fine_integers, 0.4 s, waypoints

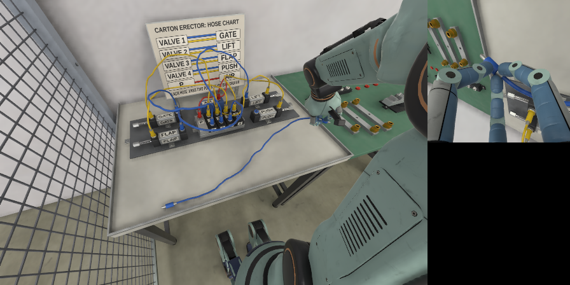R 336 -315 146, 3 -53 -85, 61 68 -41, 9, tips 0 -17 147, 10 2 145, -10 2 145. Base. Head -17 53. Camera 52 188 553, 58 -18 -80, -29 -96 0
33642,-31458,14551,8974,26945,-7557,908,0,-1738,14665,994,208,14518,-978,248,14525,0,0,0,-2973,9231

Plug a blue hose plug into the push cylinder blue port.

39986,-26317,15342,11504,26498,-1420,0,0,-1741,14666,-111,186,14014,114,118,14018,16,8,2,-2971,9224
